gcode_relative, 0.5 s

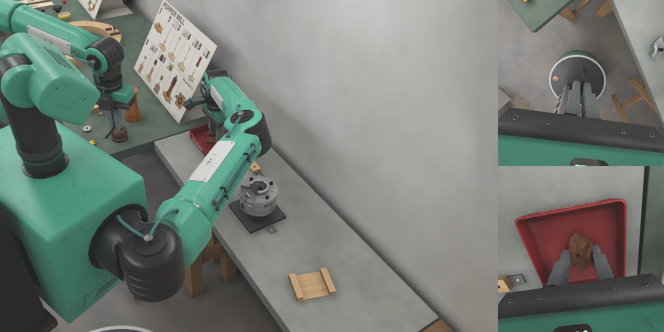R 685 134 901, -1 2 -100, 35 94 1, 34. L 363 213 1087, -1 0 -100, 44 -90 -1, 4. Base. Camera -237 -661 1855, 61 43 -66, 61 -79 5

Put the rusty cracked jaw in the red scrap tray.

T1 G91 G1 X-0.1 Y-0.1 Z0.1 A0.0 B0.0 C0.0 S46.4
T2 G91 G1 X0.0 Y0.0 Z0.0 A0.0 B0.0 C0.0 S0.0
